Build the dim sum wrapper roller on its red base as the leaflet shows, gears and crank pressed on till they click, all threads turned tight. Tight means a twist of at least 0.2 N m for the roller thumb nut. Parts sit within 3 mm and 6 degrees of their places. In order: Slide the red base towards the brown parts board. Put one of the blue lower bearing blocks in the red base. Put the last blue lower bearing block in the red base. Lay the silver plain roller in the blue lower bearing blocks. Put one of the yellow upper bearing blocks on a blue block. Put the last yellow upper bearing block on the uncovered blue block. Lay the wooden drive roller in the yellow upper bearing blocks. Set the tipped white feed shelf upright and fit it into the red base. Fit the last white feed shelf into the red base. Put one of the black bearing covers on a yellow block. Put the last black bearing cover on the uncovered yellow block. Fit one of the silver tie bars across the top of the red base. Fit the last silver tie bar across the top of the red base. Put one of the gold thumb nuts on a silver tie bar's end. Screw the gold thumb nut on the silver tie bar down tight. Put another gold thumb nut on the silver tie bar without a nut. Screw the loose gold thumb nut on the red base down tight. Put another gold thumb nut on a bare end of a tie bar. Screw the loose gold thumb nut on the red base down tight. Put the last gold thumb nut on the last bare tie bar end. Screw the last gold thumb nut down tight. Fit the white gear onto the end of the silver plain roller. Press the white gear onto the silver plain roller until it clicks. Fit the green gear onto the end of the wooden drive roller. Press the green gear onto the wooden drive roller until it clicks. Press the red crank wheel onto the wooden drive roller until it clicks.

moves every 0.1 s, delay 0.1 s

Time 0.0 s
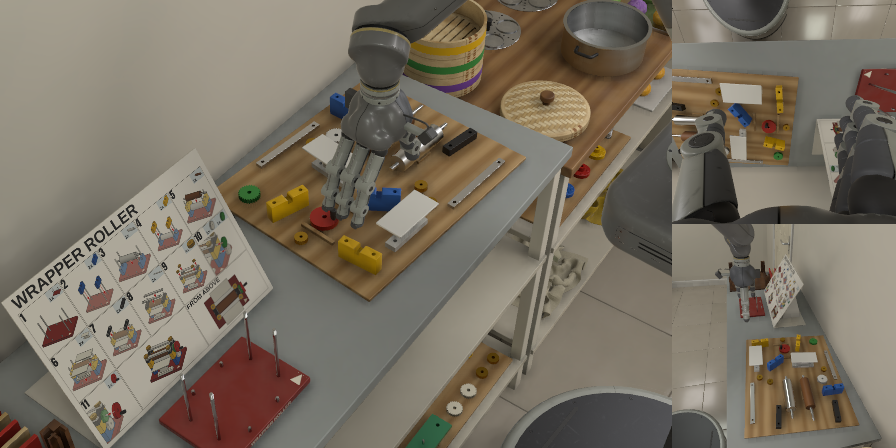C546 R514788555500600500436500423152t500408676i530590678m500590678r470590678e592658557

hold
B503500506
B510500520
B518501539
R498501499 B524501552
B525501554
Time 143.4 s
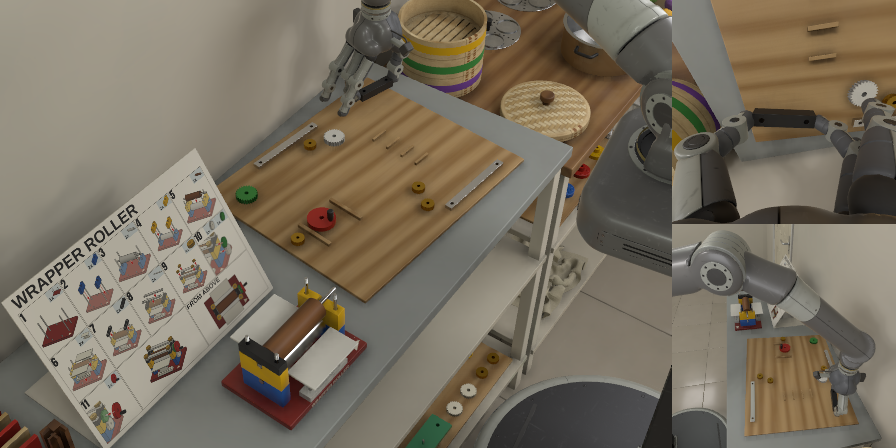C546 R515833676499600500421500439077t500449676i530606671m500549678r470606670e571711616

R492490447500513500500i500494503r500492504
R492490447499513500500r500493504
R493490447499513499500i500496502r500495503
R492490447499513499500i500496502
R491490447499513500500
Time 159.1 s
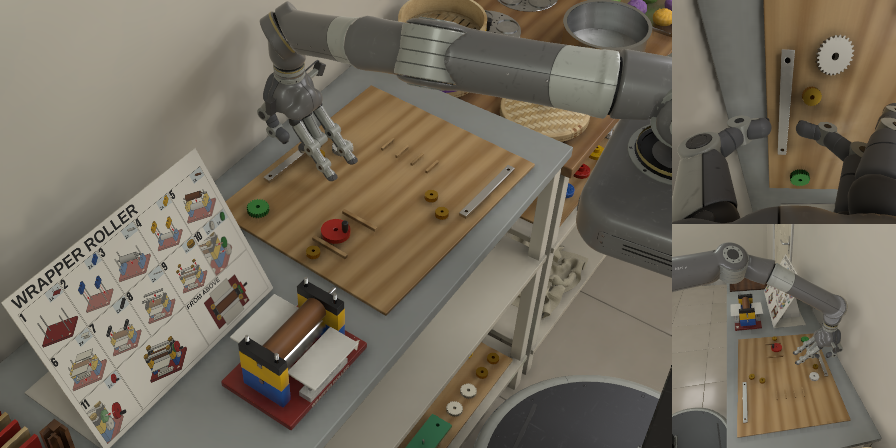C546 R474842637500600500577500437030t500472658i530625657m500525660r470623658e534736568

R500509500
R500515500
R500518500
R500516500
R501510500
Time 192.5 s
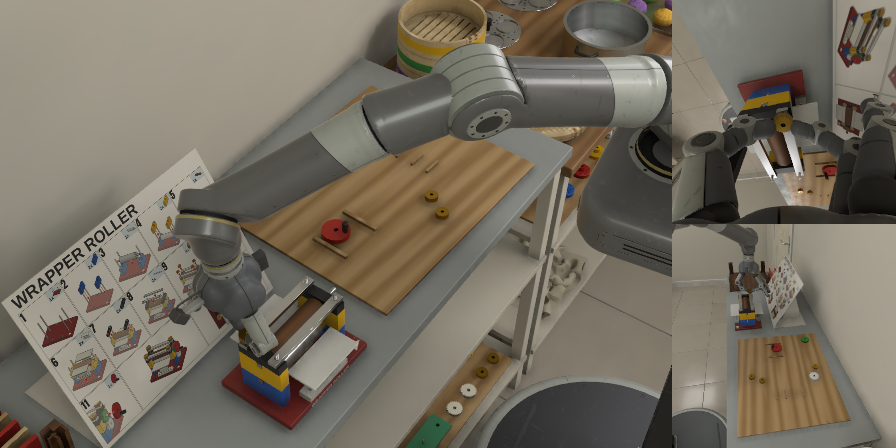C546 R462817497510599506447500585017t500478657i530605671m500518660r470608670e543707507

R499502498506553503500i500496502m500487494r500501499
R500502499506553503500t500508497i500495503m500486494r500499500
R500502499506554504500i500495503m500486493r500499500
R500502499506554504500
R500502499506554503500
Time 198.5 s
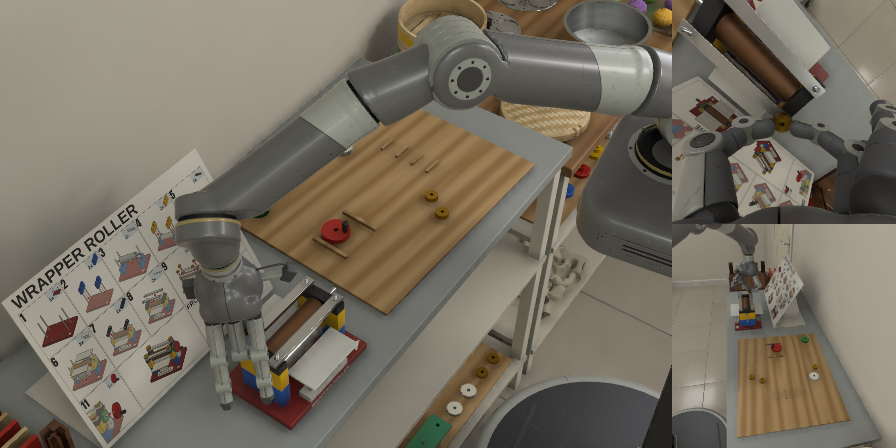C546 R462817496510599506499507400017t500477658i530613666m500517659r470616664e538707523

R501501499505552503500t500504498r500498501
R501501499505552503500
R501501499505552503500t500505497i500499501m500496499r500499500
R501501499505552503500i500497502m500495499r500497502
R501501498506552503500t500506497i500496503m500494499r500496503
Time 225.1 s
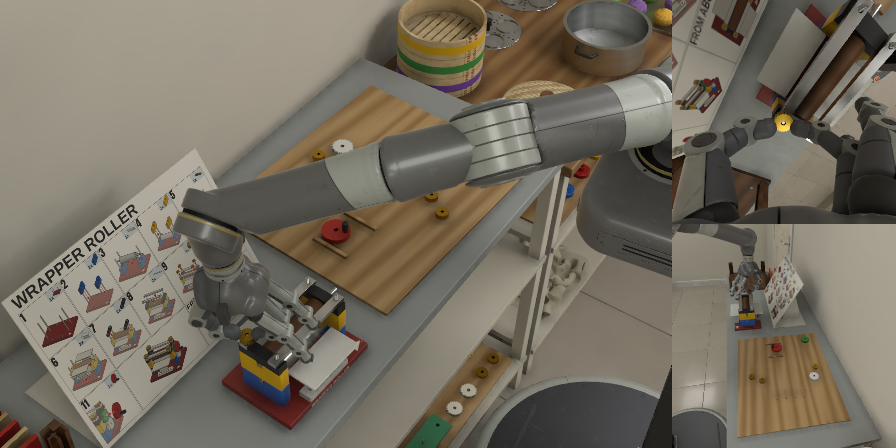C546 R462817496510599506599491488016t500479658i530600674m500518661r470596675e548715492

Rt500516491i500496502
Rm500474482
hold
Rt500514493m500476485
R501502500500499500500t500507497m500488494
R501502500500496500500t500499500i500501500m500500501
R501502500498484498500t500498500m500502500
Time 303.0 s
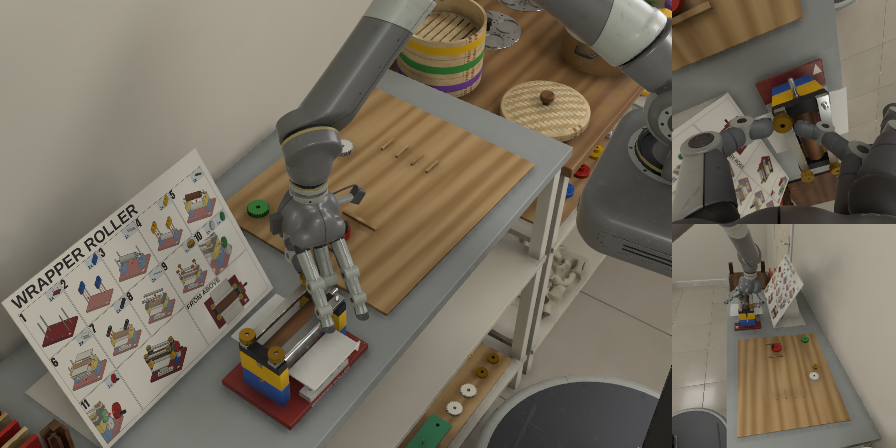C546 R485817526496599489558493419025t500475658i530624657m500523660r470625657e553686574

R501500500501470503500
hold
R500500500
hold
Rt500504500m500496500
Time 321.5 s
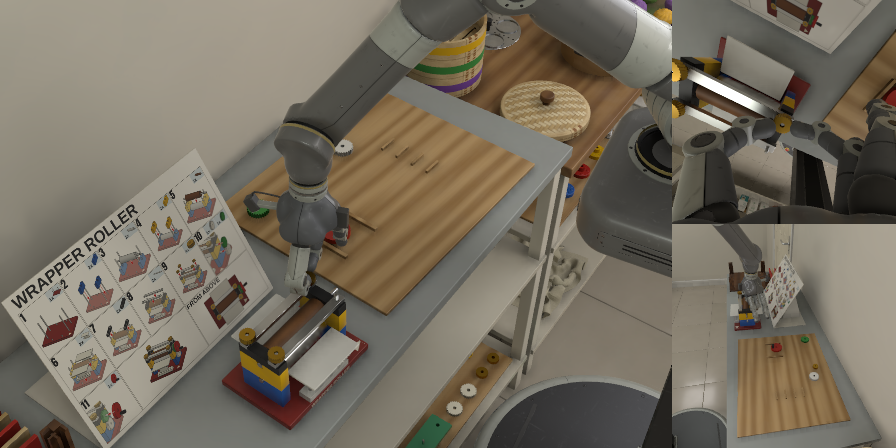C546 R485817527496599488535512593017t500477658i530610668m500518659r470607670e554676532

R501502498498553494500t500507495i500494504m500490496r500495503
R501502498498553493500t500508495i500494503m500489496r500495503
R500502498498553493500i500494503r500495502
R500502498498553494500
R500502498498553494500i500495502m500487495r500496502
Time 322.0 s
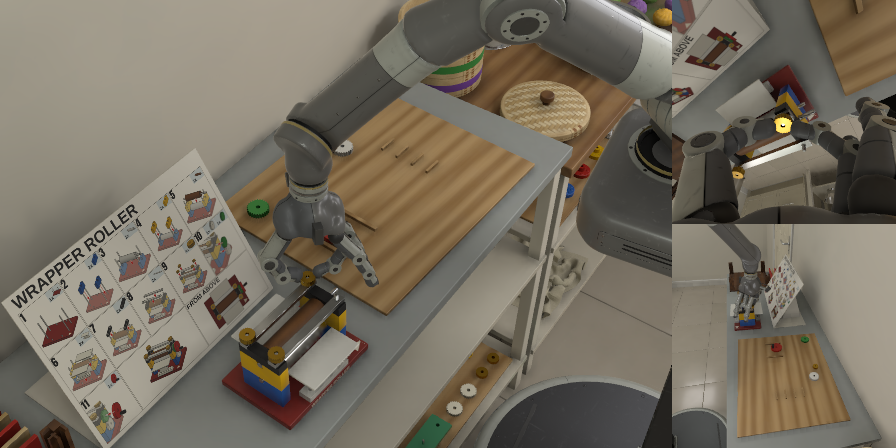C546 R485817527496599488598506518017t500478658i530600674m500518659r470599674e555678520

R500502498498551494500
R500502498499533496500i500496502m500487494r500497502
R500502498500511498500
R500502498500501499500
hold
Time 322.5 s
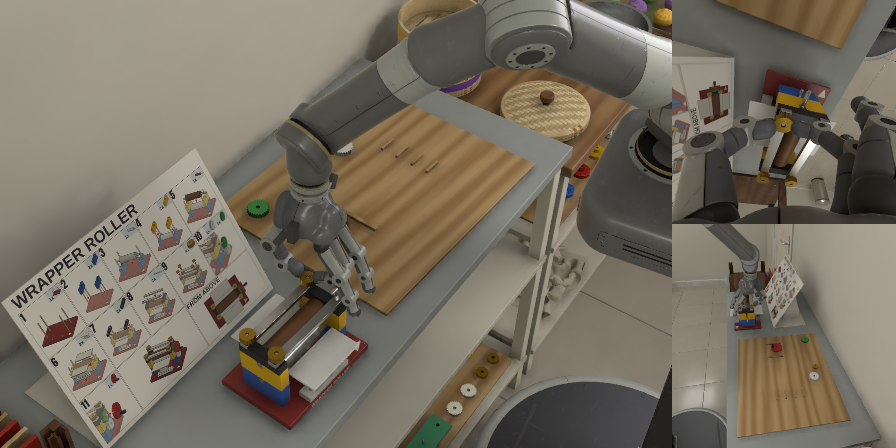C546 R485817527496599489591499459017t500478657i530595676m500519660r470596676e556682510

Rt500506497m500489495
R500502498500498500500t500502499m500496498
R500502498500494500500t500499500m500501500
R500502498501476502500t500498500m500502500
R500502499501456505500t500496500m500504500
R500501501502447506500
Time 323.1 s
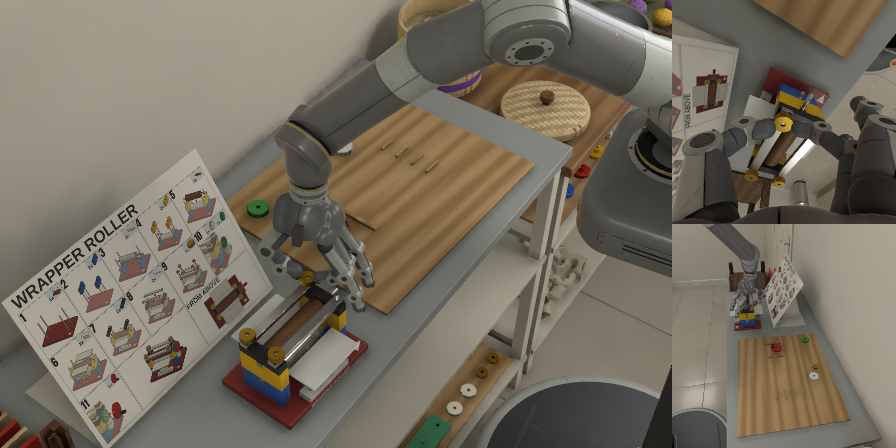C546 R485818526496599489598502483019t500477657i530595676m500520660r470595676e556681512

R501500502502446506500
R500500500502446506500t500499500i500506497m500502500r500506497e497493527
R500500500502447506500i500516491m500501500r500517491
R500500501502447506500t500500501i500517491r500517490
R500500501501447506500i500516490r500516490
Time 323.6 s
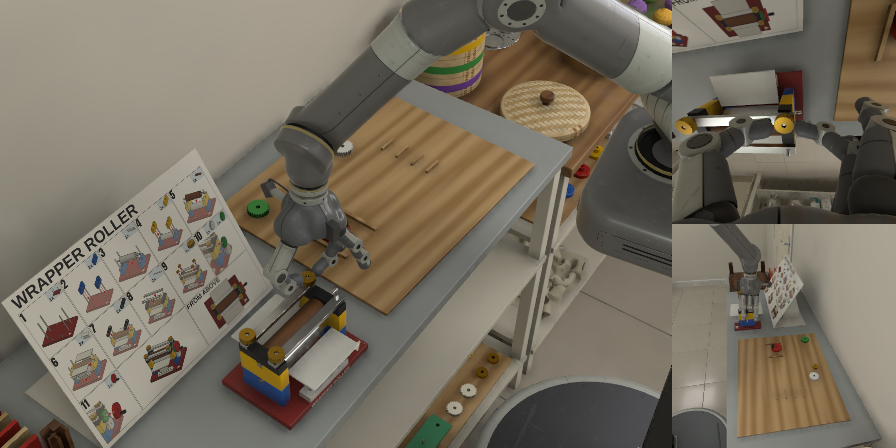C546 R485818527496599489565511575026t500474657i530604672m500523660r470606672e555677525

R499499500501447506500i500515489r500510492
R499499500502447506500i500512490r500511491
R500500500502446506500r500506495
R500500500502447506500i500505496r500510491
R500500501502447506500r500508493
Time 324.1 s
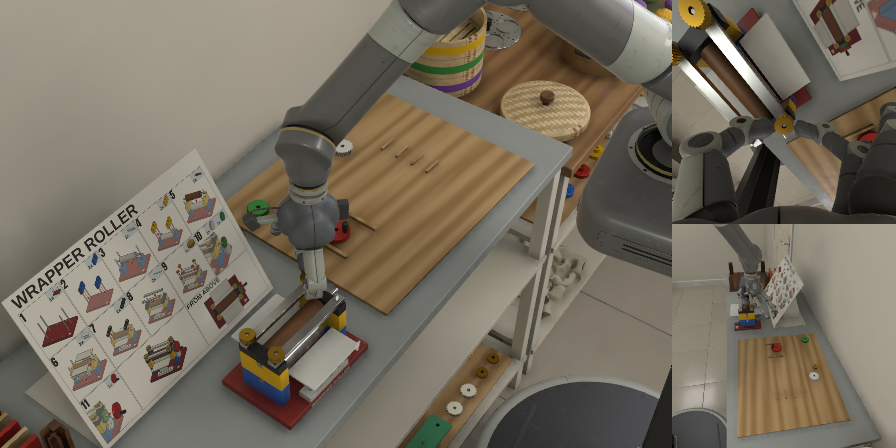C546 R485818527496599489467509594026t500474658i530623658m500523660r470619662e554676537

R500500500502447505500r500505496
R500500499502447505500r500504497
R500500499501447506500r500501499
R500500500501447506500
R501500501502447506500
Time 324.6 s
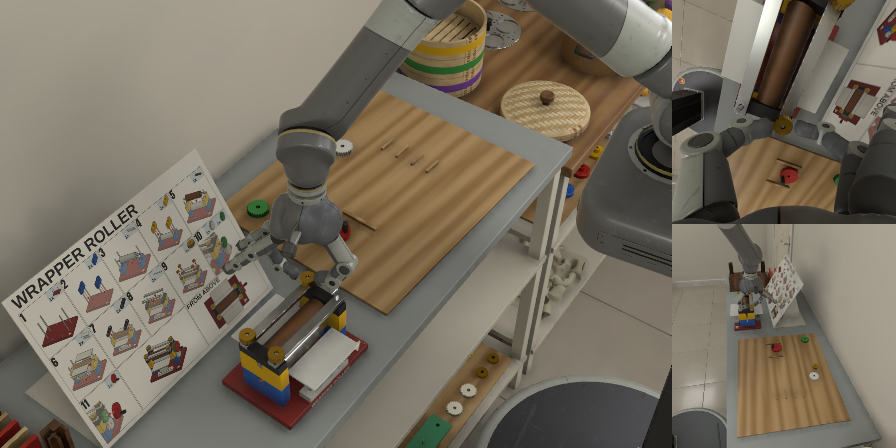C546 R485818527496599489401498511026t500474658i530625657m500523660r470624658e553677551

R500500500502447506500r500501498
R500500499502447506500
R500500500502447506500r500503497
R501500500502447506500
R501500500502447506500
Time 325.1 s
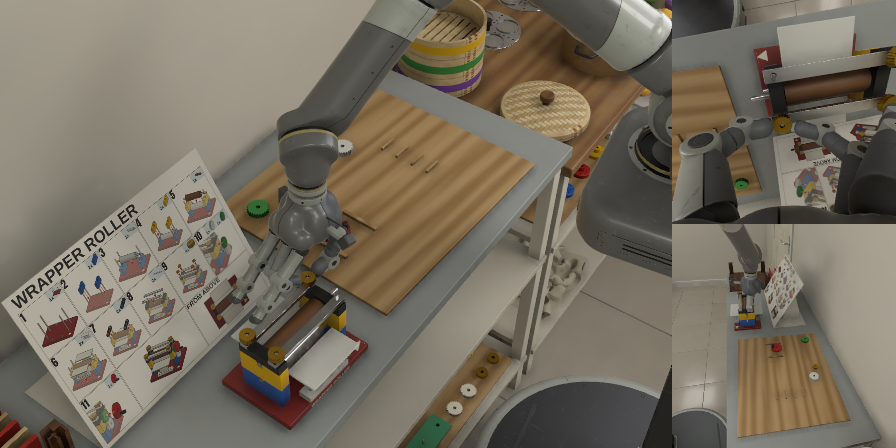C546 R485818526496599489432489427026t500474658i530625657m500523660r470621660e553680559

R501500500502447506500
R501500500502447506500r500504496
R501500500502447506500r500504496
R500500500502447506500
R500500500502447506500
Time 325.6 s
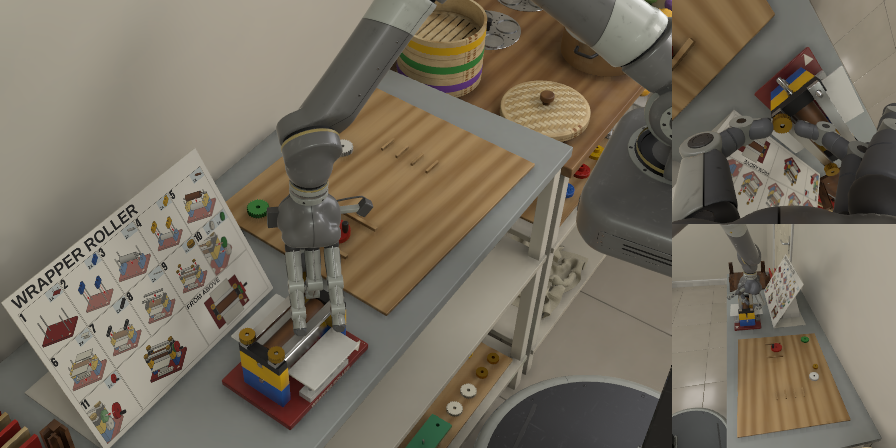C546 R485818526496599489538491408026t500474658i530625657m500523660r470622660e553684571

R500500500502448506500e500512519
R501500501502450505500
R501500501501467503500
R500500500500487502500
hold
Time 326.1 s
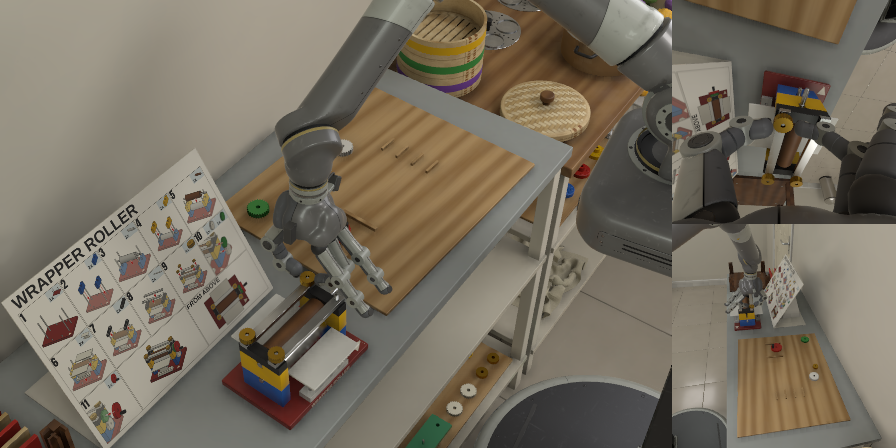C546 R485818527496599489589498454026t500474658i530625657m500523660r470622660e553689578

hold
R499500500500502499500t500503500m500497500r500503497
R499500500500503499500t500505500m500495500
R500500500500503500500
R501500500500506500500t500504500m500495500
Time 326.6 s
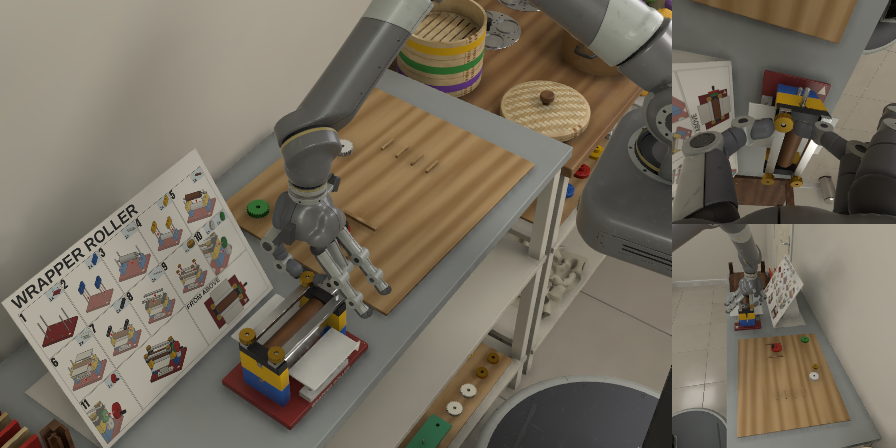C546 R485818526497599489588498452020t500477658i530625657m500521660r470621660e552689578

R501500500499523497500t500502498i500499501m500495497r500503497
R500500500498541495500i500497502r500502499
R500500500498549494500r500501499
R500500500499550494500t500503499i500497502m500496499
R500501500498550494500i500497503r500498501
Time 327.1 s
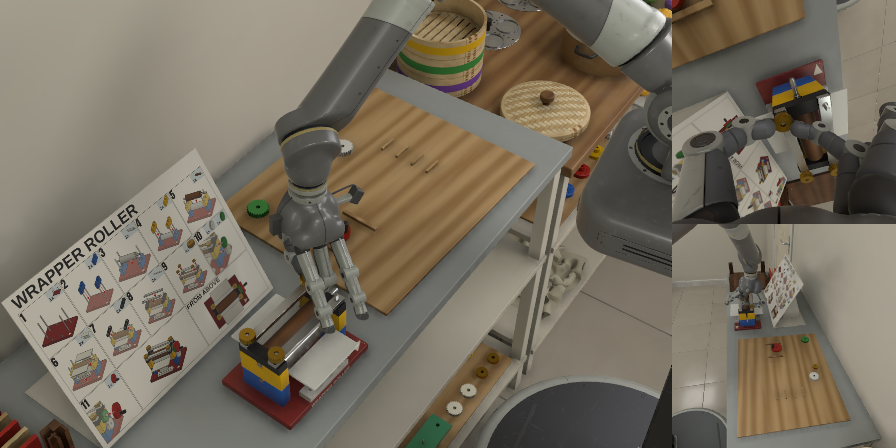C546 R485818526497599488543491410017t500478657i530621659m500518659r470622660e553686574

R500501500498550495500t500503499i500497503r500497503
R500501499498550494500i500496504m500495498r500496503
R500501499498550494500t500504499i500497502m500494498r500496503
R500501499498550494500t500505498m500493497r500497502
R500501499498550494500t500506498i500500499r500498502
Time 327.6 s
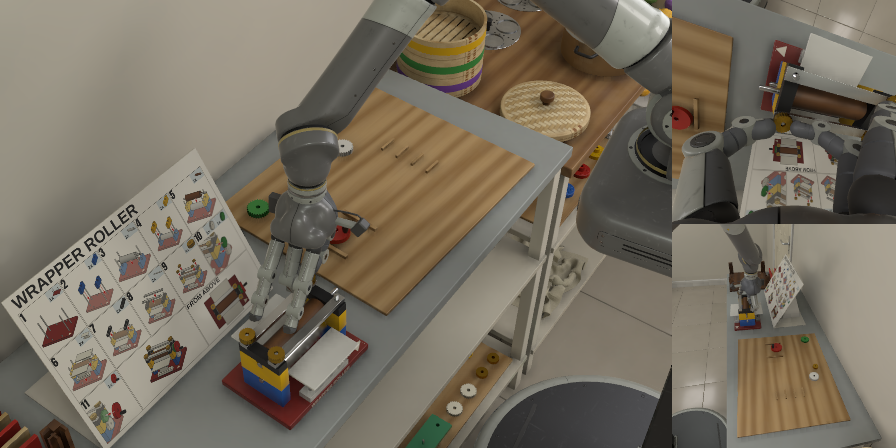C546 R485818527496599488450488414017t500478657i530617664m500518659r470617663e553681565

R500501499498550494500m500492496r500498501
R500501499499550494500t500507497i500505496m500491496r500497502
R500501499499550494500t500508497m500490496r500499501
R501501499498550494500t500508496r500499501
R501501499498550495500t500509496m500489496r500498501
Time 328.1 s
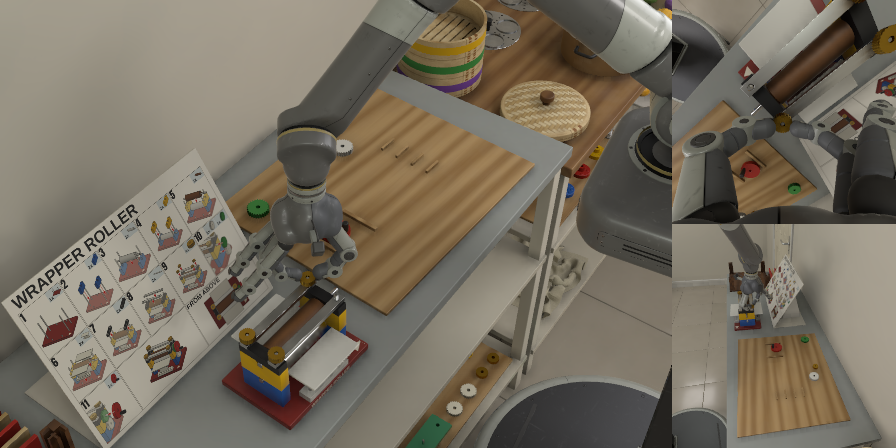C546 R485818527497599489400496493017t500478658i530614666m500518659r470615665e553678554

R500502499498550494500t500509495i500503497m500488495r500499500
R501502499498550494500r500498501
R501502499498550494500
R501502498499549494500t500511494i500504497m500487494r500497502
R501502498498550494500
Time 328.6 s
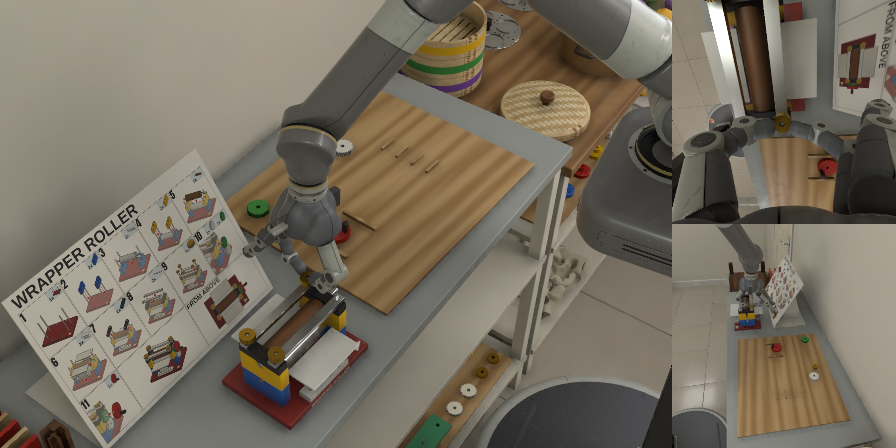C546 R485818527496599488437506578016t500478659i530612667m500517658r470612667e554676544

R500502498498550494500t500512493i500504497m500486494e500501483
R500502498498550494500
R500502498498550494500t500513492m500484494r500498501
R500502498498550494500
R500502498498550494500t500514491i500501499m500483493r500497502
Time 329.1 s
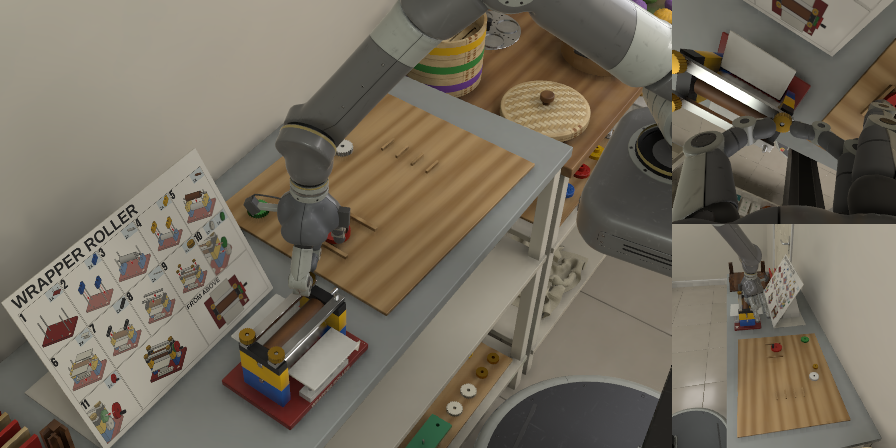C546 R485818527496599489528512595016t500478659i530614666m500517658r470609668e554676534

R499502498498548494500
R499502498498538495500t500515491i500501499m500482492
R499502498499528497500t500515490m500481491r500498501
R500502499499523498500m500479490r500498501
R500503498499522497500
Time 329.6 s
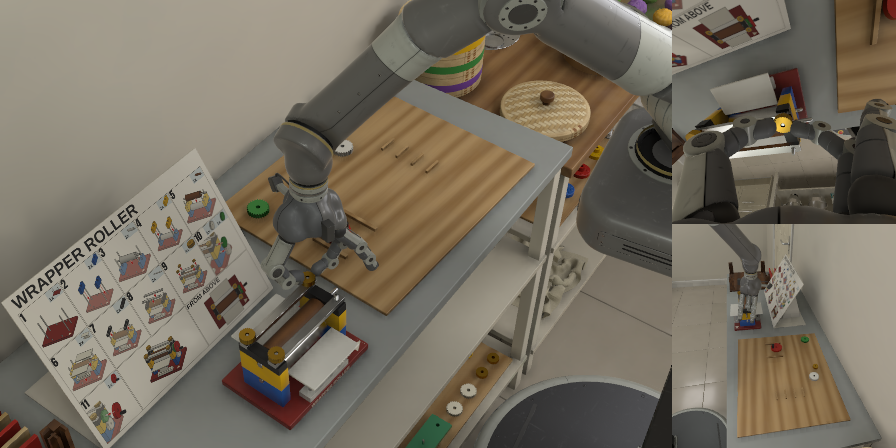C546 R485818527496599489585509552017t500478659i530611668m500518659r470607670e555677524

R500502498499522497500t500516489i500503498m500478488r500498501
R500502498499522497500
R500502497499521498500t500516489i500502498m500477487r500498501
R500502498500522498500
R500502498499522497500t500517489m500475486r500498501
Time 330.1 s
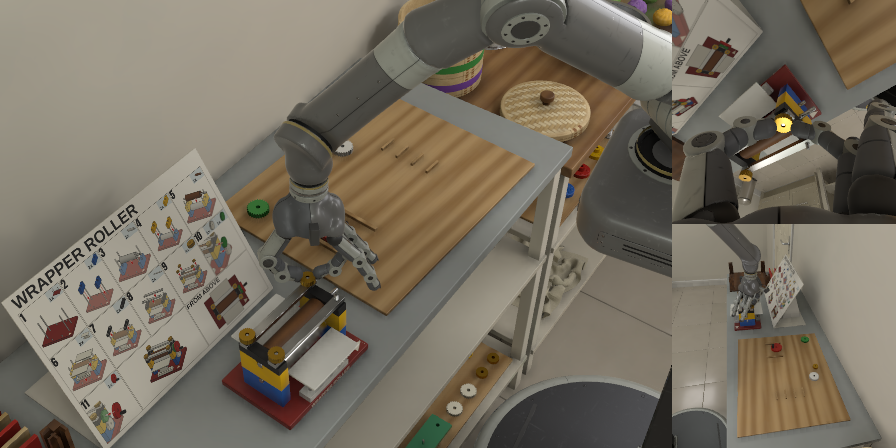C546 R485818527496599488599506514016t500479658i530612667m500518659r470604671e555679519

R500502498499522497500i500496503m500474486r500498502
R500502498499522497500t500518488i500493504m500474485r500498502
R500502498499520497500m500473484r500498501
R500503498500513498500i500497502m500472483r500497501
Rt500519487i500495502m500471482
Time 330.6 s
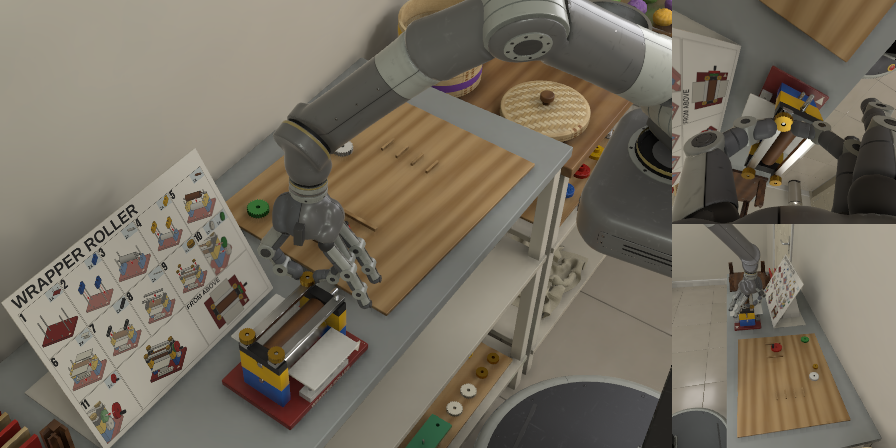C546 R485817527496599488597501476017t500479658i530605671m500519660r470602673e556681513

R501503499500502500500
Ri500496502m500470481r500499501
Rt500520486i500496502r500498501
Rm500469480
R500503499500502499500
R500503499500508498500i500496502m500470481r500498501
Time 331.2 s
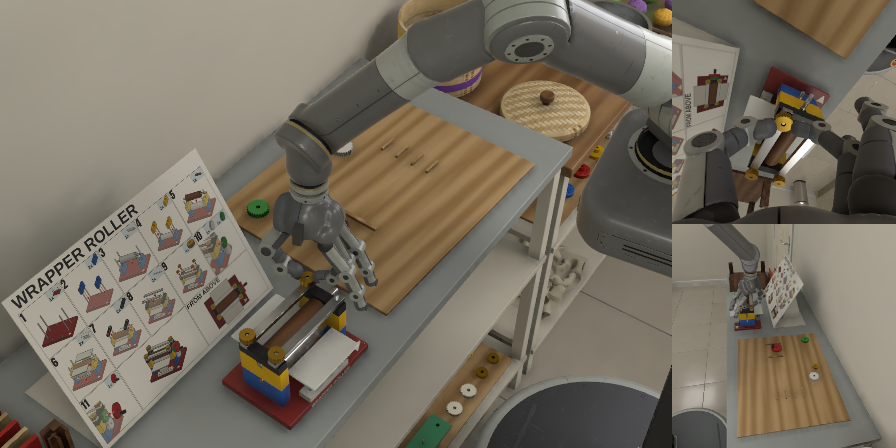C546 R485817527496599489596501474017t500479658i530599674m500519660r470598674e556681513

R501503499499514498500t500518488m500472483r500497501
R501503499499512499500i500497502m500473484
R501503500500506499500t500517489i500498501m500474485r500498501
R501503500m500475486r500499501
Rt500516489
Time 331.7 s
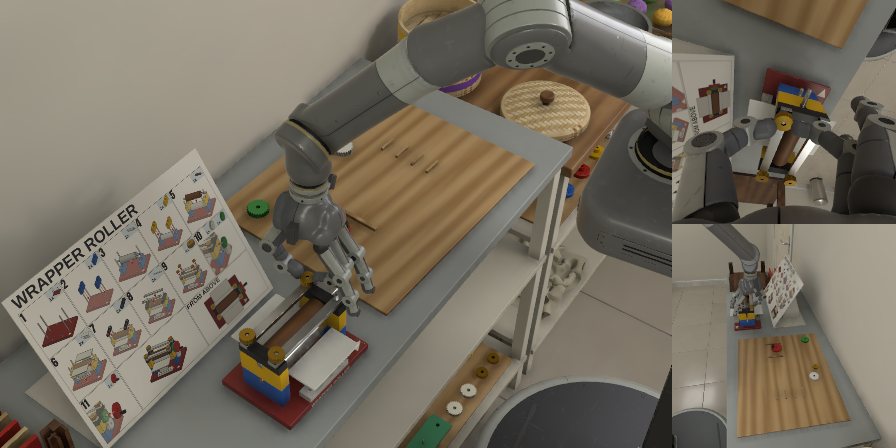C546 R485817526496599489592499460017t500479658i530595676m500519660r470595676e556682511

Rm500476486
Rt500516490
Rt500512493m500481491
Rt500504498m500493498
R501503500500500500500t500499500m500501500
Rt500498500m500502500
R501501500t500496500m500504500
R501493502500499499500t500495500m500505501
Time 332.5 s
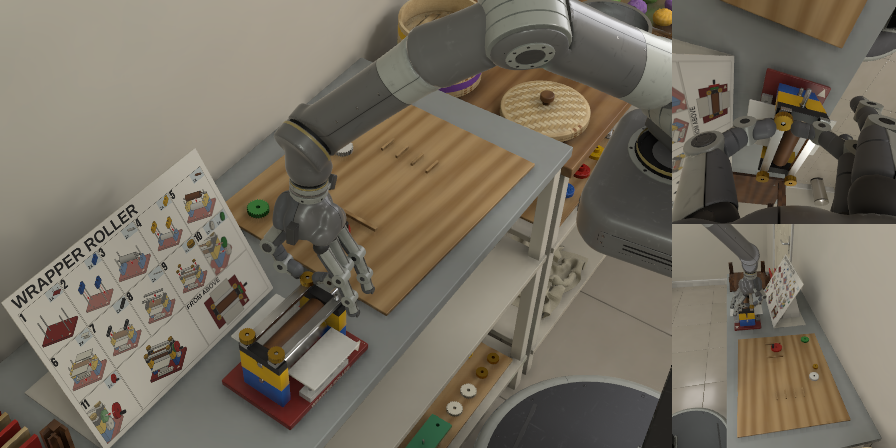C546 R485818526496599489591499459017t500478658i530595676m500519660r470595676e556682510

R501485506500496500500t500491500i500514492m500509500r500515492
R500485519501488500500t500493500i500519489m500507500r500520489
R500492534501479499500t500496500i500520488r500520488
R499502546501472499500i500518488r500516489
R500509550501469500500r500512491
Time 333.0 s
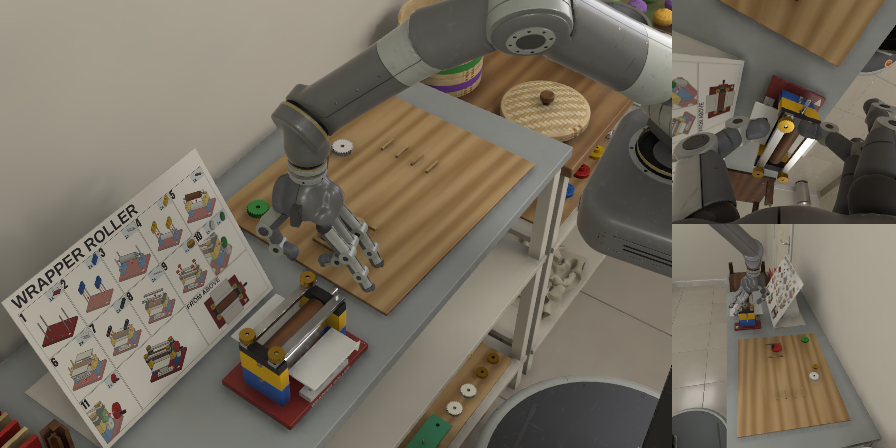C546 R485812534498599489597499476035t500470658i530611667m500528660r470612667e556679516

R501511551501468501500i500508493r500508493
R501511551502468501500r500504496
R500511552502468501500i500502498r500503497e489508538
R501511551501468500500i500505496r500503497e491508539
R501511551501468501500i500505496r500503497
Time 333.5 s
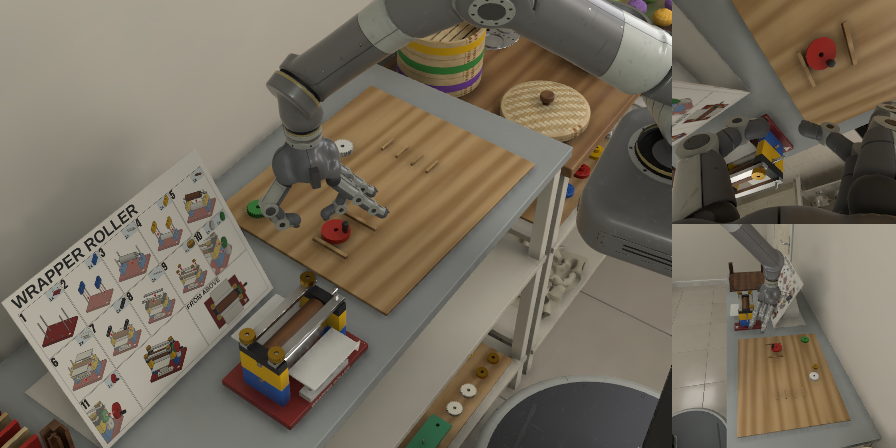C546 R485818562503600493593499536036t500470658i530620661m500528660r470620661e549682536

R501512551501468502500i500504496r500503497
R501511551501468502500i500501499r500503497
R501511551501468501500i500501499r500503497
R501511551501468502500i500503497
R501512551501469502500i500503497r500506495
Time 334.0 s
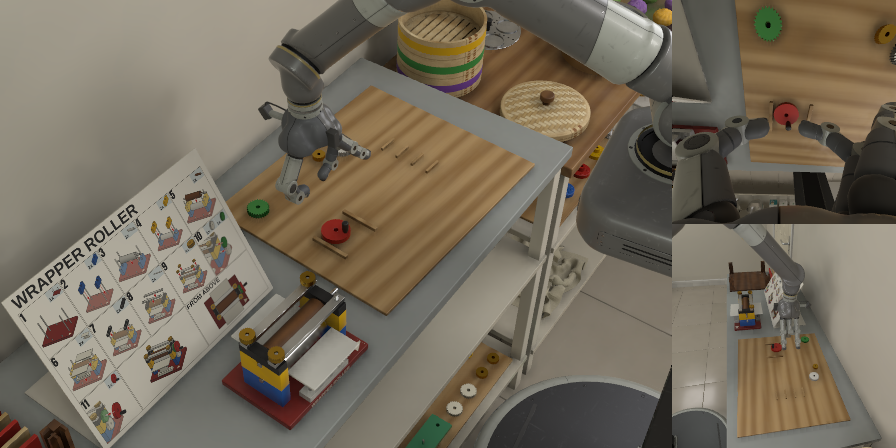C546 R486825594505600498549500587036t500470658i530623659m500528660r470618663e546690561

R501511551501469502500r500507494
R501511551500468502500
R501511551500468502500
R501511551500469502500
R501512546500471502500
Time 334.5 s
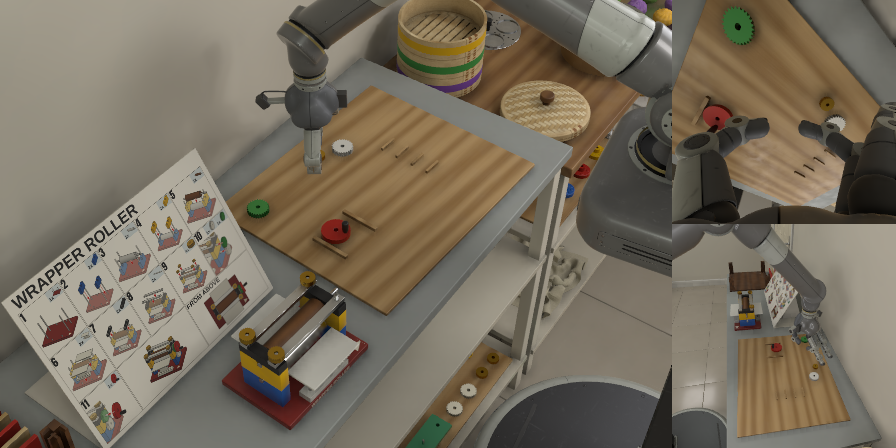C546 R486831619503600500496500600036t500470658i530622659m500528660r470624657e548697578

R501514539500476502500
R501516524500485502500
R500516511500493501500
R499510502
hold
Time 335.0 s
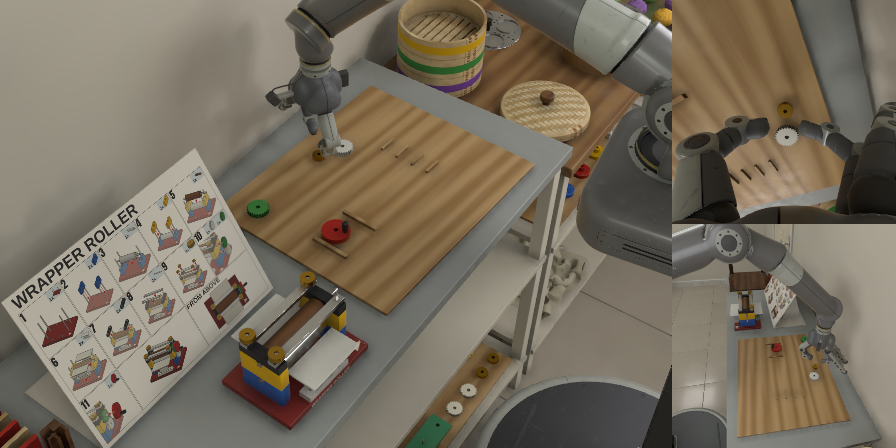C546 R487838636500600500460501592036t500470658i530622659m500528660r470625657e550708592

hold
hold
R500500500
hold
hold
hold
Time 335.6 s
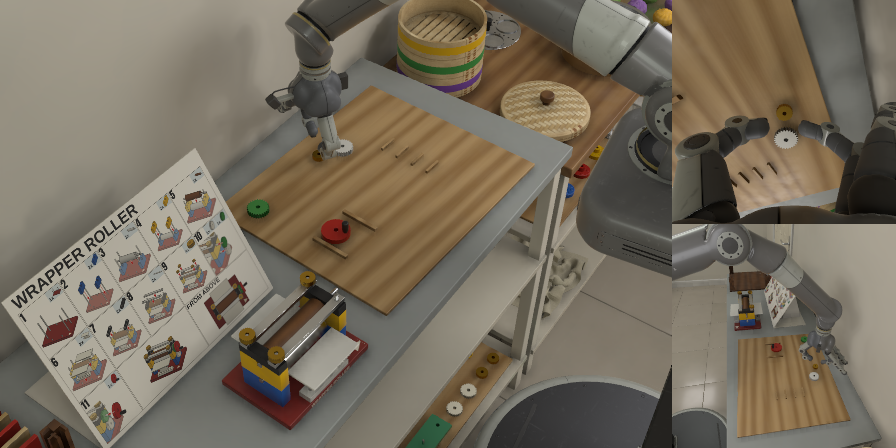C546 R486839636500600500460500592036t500470658i530622659m500528660r470625657e550709592

R501507501
R502514501
R502519501
R501520501
R500518501
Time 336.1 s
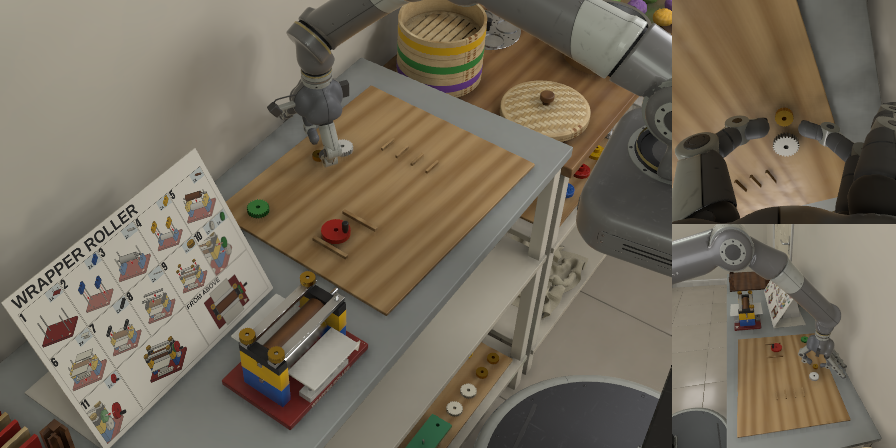C546 R487846637500600500460500592036t500470658i530622659m500528660r470625657e549713593

R500514500
R500507500
hold
hold
Rt500505500i500502498m500495500
hold
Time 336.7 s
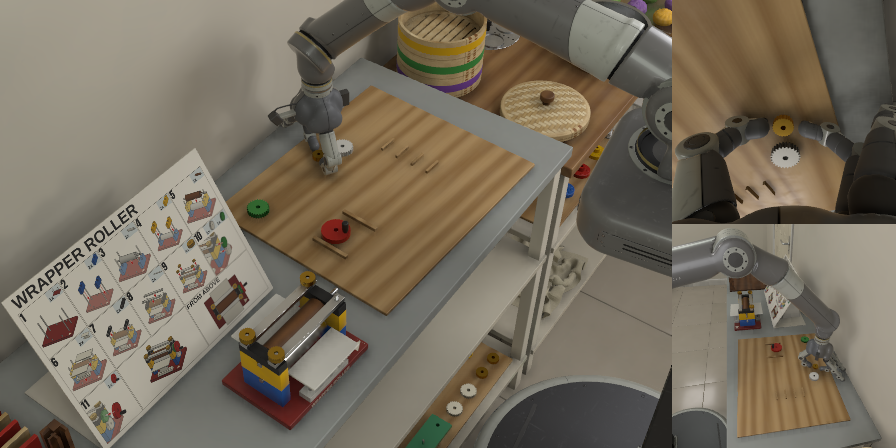C546 R487850637500600500460500592035t500470658i530622659m500528660r470625657e548717594

hold
R501502500t500503500m500496500
Rm500496500
Rt500497501m500496501
Rm500496501
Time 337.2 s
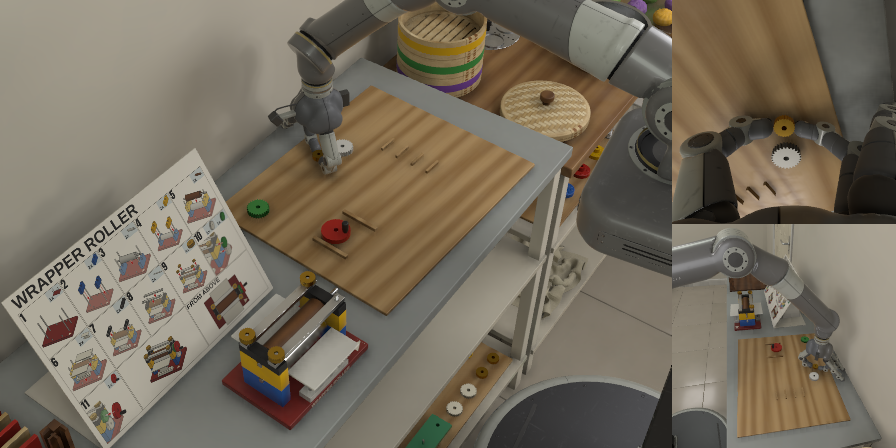C546 R487850637500600500460500592025t500474657i530621660m500522659r470625657e548717594

Rm500496501
Rt500498500m500495500
Rm500495500
Rt500503499m500498499
Rt500506498i500500499m500495497r500497503
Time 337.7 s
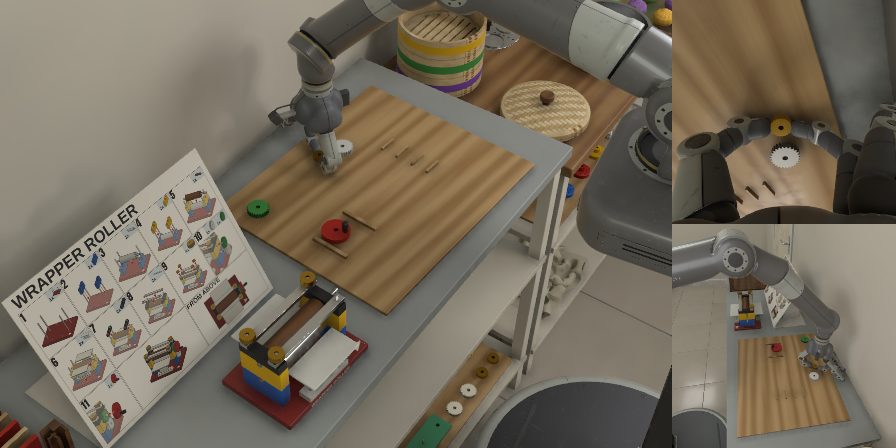C546 R487850637500600500460500592022t500472657i530621660m500517660r470625657e548717594

Rt500509497i500496503m500492495r500493506
Ri500493506m500491495r500491508
R500499500t500508498i500494505m500490496r500492507
R500495500i500495503r500492506
R500488500t500506498i500495503m500491496r500492506
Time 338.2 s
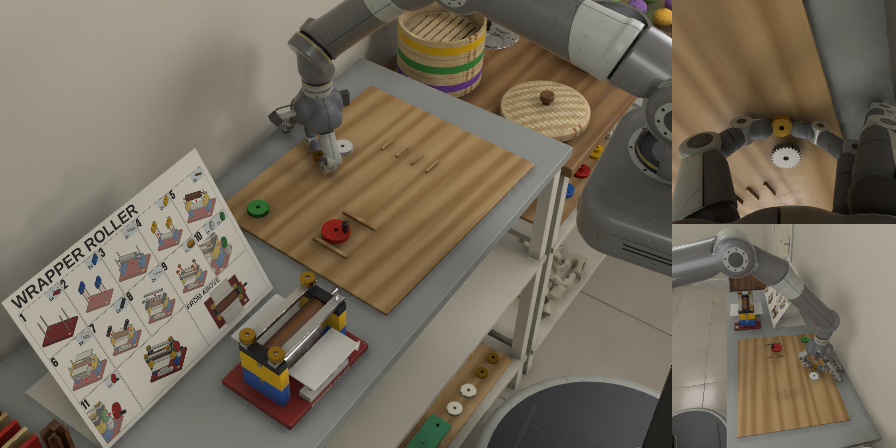C546 R487850637500600500460500592019t500475657i530613667m500517659r470616665e548717594

R501482500500499500500t500503499i500497502m500494497r500494504
R501476493500495500500m500495498r500495503
R501470483500488500500r500498501
R501470470500479500500i500505497r500497502
R502476458500470500500m500493497r500495503
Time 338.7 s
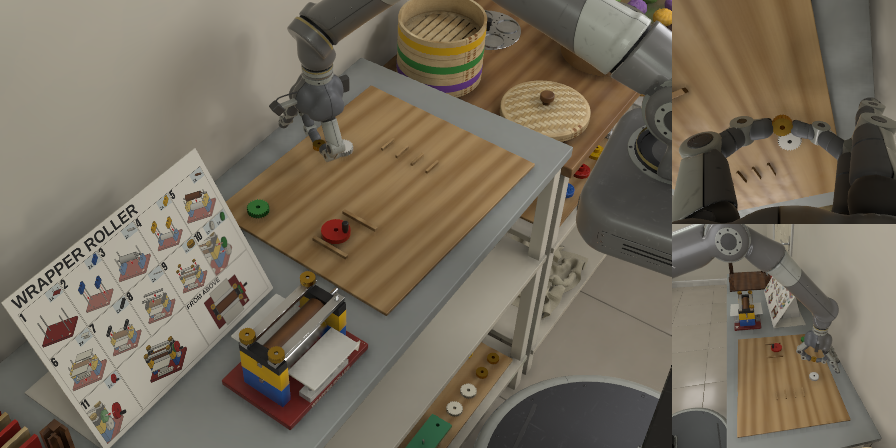C546 R487838632500600500449500586019t500475657i530605672m500518660r470608670e550707591

R502481450500465499500t500504499i500503498m500492496
R502482449500464499500t500505498m500491495r500497501
R502482449500464499500i500499500m500490495r500498501
R503482449499464499500t500506497m500489494r500497501
R503482450499464499500t500507497i500498501r500495502e510479489
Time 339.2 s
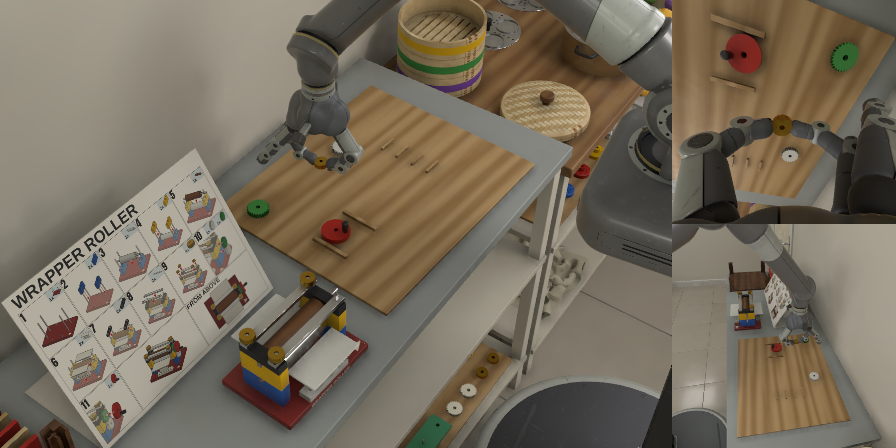C546 R489827605500600501406499535019t500475657i530608670m500517660r470603673e554689582

R503482450500464499500t500508497i500495503m500488494r500496502e510480489
R503482450500465500500i500494504r500495502e508482487
R503482449499465500500
R503482449499464499500
R502482450500464499500i500500499r500498501
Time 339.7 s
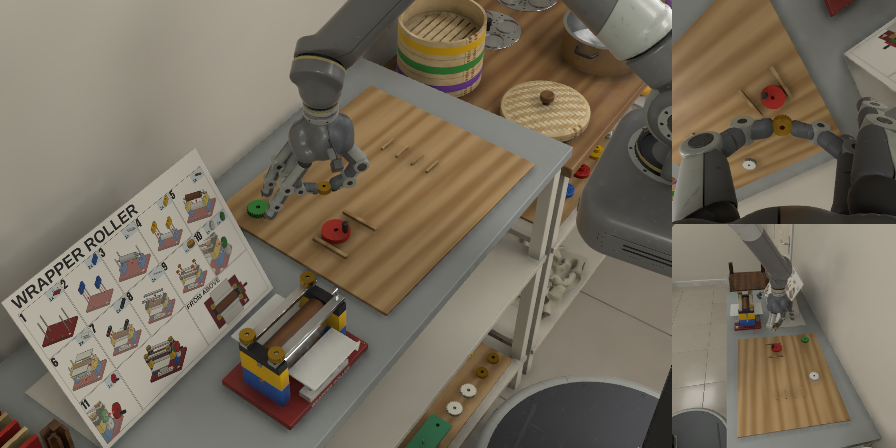C546 R490817577499600500406499467018t500476657i530602674m500517659r470596676e559678575

R502482450500465499500
R503482449500465499500
R503482450499464500500i500496502
R503482450499464500500i500494503
R503482450500465499500
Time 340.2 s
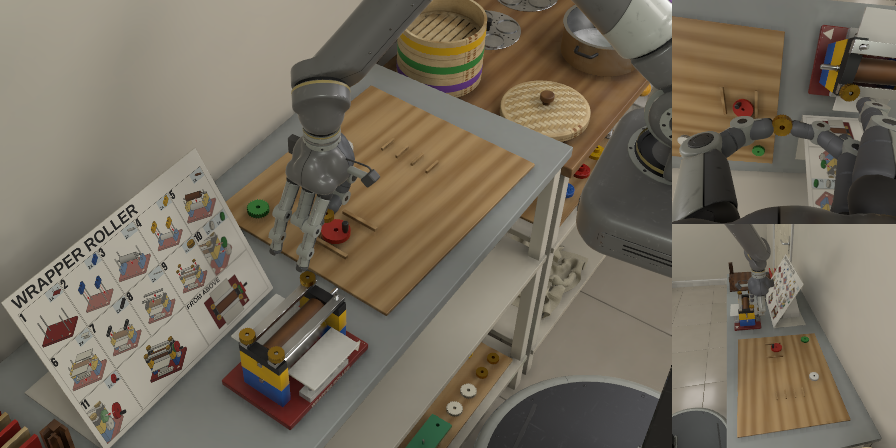C546 R492807549499600500448500414018t500476657i530600674m500517659r470594677e562671567

R502482449500465499500
R502486449500464500500i500497501
R502494450500464500500
R502509458499470500500
R501526473499481500500
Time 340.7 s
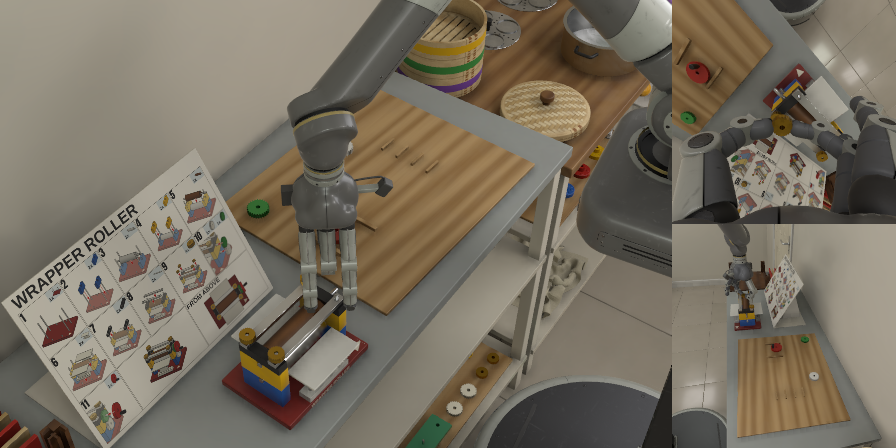C546 R493801522500600501514501401018t500476657i530594676m500517659r470594677e561670560

R501533487500491500500
R501528496500497500500
R501517500
hold
R500501501t500506498m500490496
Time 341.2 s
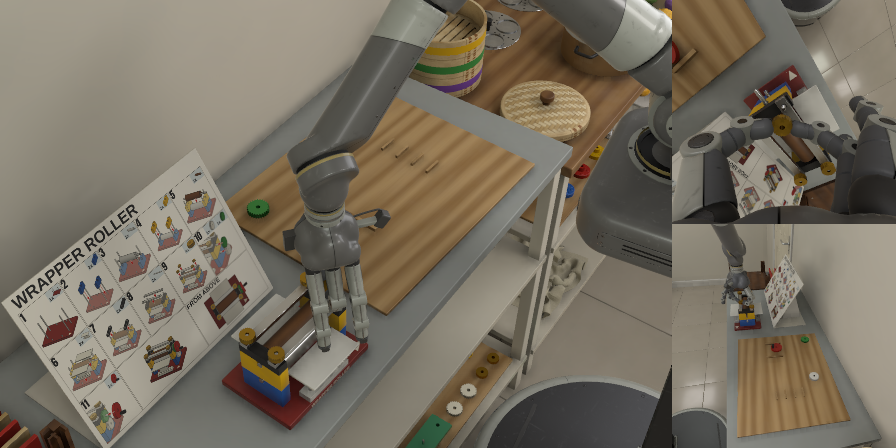C546 R494814516500600501527500404018t500476657i530594677m500517659r470594677e554678557

R500500500t500504499m500493498
Rt500503499i500501500m500494498r500501499
Ri500502499r500502499
Ri500503499
Rr500502499
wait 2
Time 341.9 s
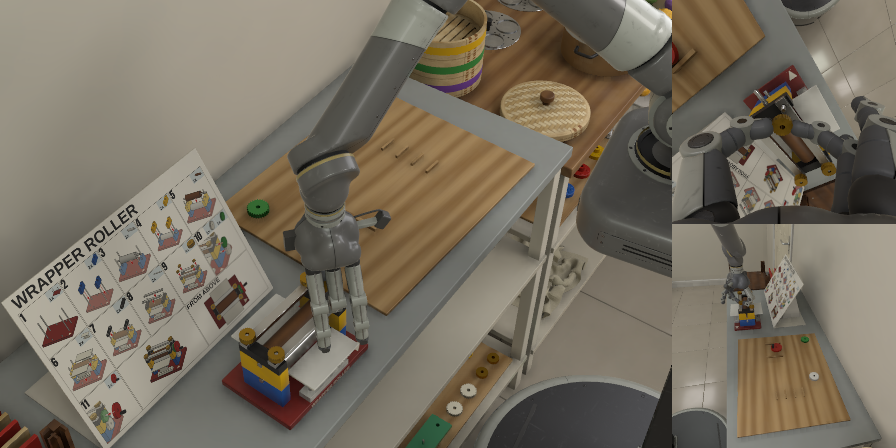C546 R494814516500600500526500404019t500475658i530597675m500518660r470596675e553678557

R501500501499502500500
R502500501499504500500
R503501501499505500500
R503501500500505499500
R502501501500505499500
R502500501499506500500
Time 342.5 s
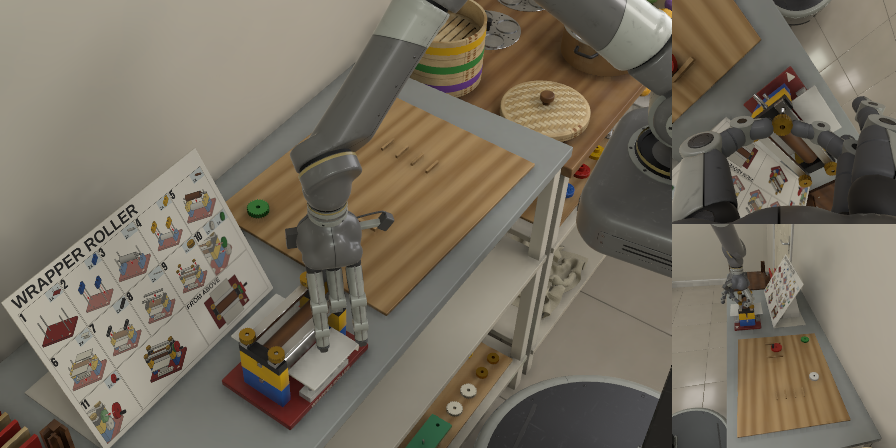C546 R495815517500600499520499402019t500475658i530597675m500518660r470597675e554678557

R503500501499506500500
R503501501499505500500
R502502500499505500500
R501502500499504499500
R501504500500503499500
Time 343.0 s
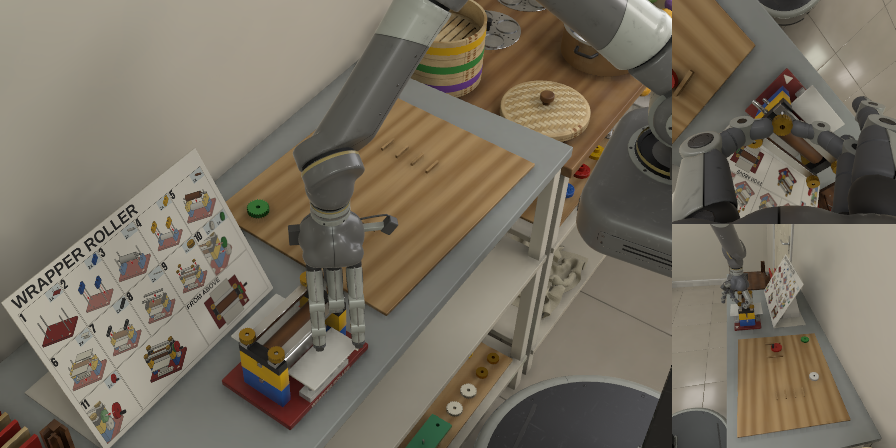C546 R496816517500600498509498400019t500475658i530597675m500518660r470597675e554677558

R501506500500501500500
R500507500
R500506501
R500504500
hold
